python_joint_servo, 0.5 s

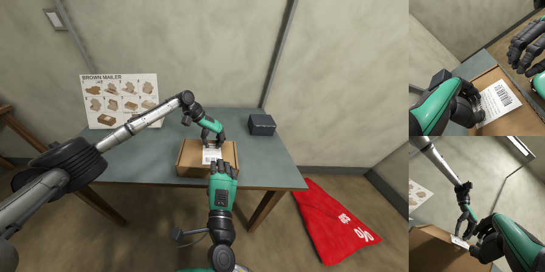R joints 2 23 -58 123 -87 -63 90, 415 -14 913, 89 4 -46, 46 -11 88, 22, tips 15 28 124, 21 66 125, 4 66 125, -13 66 122, -27 68 109. L joints 76 20 -66 68 94 -74 -47, 550 -9 895, -7 0 -100, -4 100 1, 26, tips 15 -27 124, 21 -67 125, 3 -69 127, -12 -67 121, -27 -69 110. Torso joints 240. Base. Camera 144 5 1299, 75 4 -66, 4 -100 0
right.servo_j([0.041, 0.408, -1.016, 2.151, -1.524, -1.102, 1.563])
right.gripper.move(0.022)
right.move_thumb(0.015, 0.028, 0.124)
right.move_index(0.021, 0.066, 0.125)
right.move_middle(0.004, 0.066, 0.125)
right.move_ring(-0.013, 0.066, 0.122)
right.move_little(-0.027, 0.068, 0.109)
left.servo_j([1.319, 0.347, -1.146, 1.188, 1.635, -1.284, -0.816])
left.gripper.move(0.026)
left.move_thumb(0.015, -0.027, 0.124)
left.move_index(0.021, -0.067, 0.125)
left.move_middle(0.003, -0.069, 0.127)
left.move_ring(-0.012, -0.067, 0.121)
left.move_little(-0.027, -0.069, 0.110)
torso.move(0.240)
base.move(0.000, 0.000, 0.000)

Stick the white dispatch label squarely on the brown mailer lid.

right.servo_j([-0.025, 0.710, -0.867, 2.319, -1.407, -1.084, 1.685])
right.gripper.move(0.060)
right.move_thumb(0.015, 0.009, 0.124)
right.move_index(0.021, 0.084, 0.125)
right.move_middle(0.004, 0.084, 0.125)
right.move_ring(-0.012, 0.084, 0.122)
right.move_little(-0.027, 0.086, 0.109)
left.servo_j([1.257, 0.452, -1.135, 1.390, 1.635, -1.241, -0.732])
left.move_index(0.021, -0.068, 0.125)
left.move_middle(0.004, -0.069, 0.126)
